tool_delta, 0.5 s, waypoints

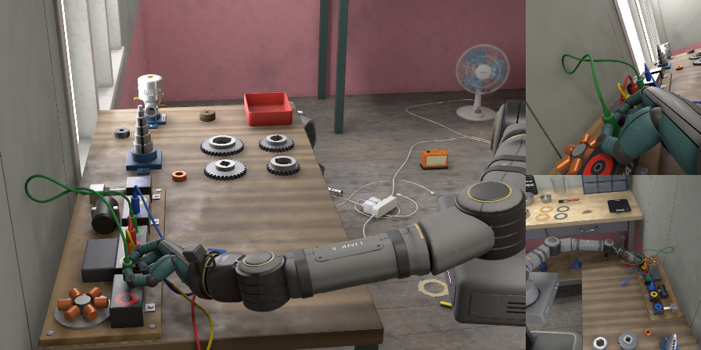R -198 587 913, -93 34 -12, -18 -13 98, 1, tips 19 29 89, 15 49 92, 5 37 53. Camera 645, 0 43 90, 100 0 0

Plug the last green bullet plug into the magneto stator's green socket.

R489497504499500499499t498516491i504482488m500500500
